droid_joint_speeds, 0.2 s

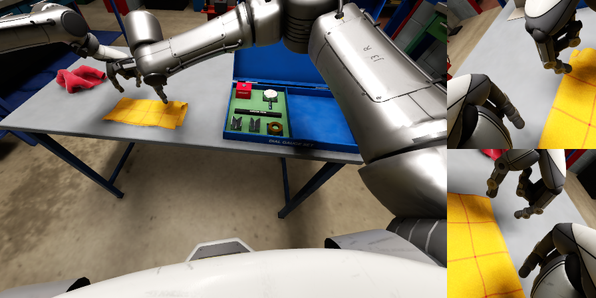R joints 102 23 -92 93 69 -64 75, 657 143 897, -5 -11 -99, 92 39 -9, 28, tips 14 20 134, 16 81 135, 7 47 80, -11 43 71. L joints 86 64 -82 88 108 -54 -16, 731 264 896, -6 8 -99, -60 80 10, 28, tips 14 -20 134, 16 -81 136, 7 -47 80, -11 -43 71. Torso joints 582. Base. Head -8 54. Camera 129 -8 1271, 58 -8 -81, -14 -99 0

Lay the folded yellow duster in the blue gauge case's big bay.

[-0.06, -0.06, 0.05, 0.04, -0.12, 0.41, -0.82, 0.73, 0.000, 0.000, 0.000, 0.000, 0.000, 0.000, 0.000, 0.000, 0.000, 0.000, 0.000, 0.000, -0.18, -0.17, 0.39, -0.24, 0.45, -0.39, -1.24, 0.73, 0.000, 0.000, 0.000, 0.000, 0.000, 0.000, 0.000, 0.000, 0.000, 0.000, 0.000, 0.000, 0.000, 0.000, 0.000, 0.00, 0.00, 0.00]
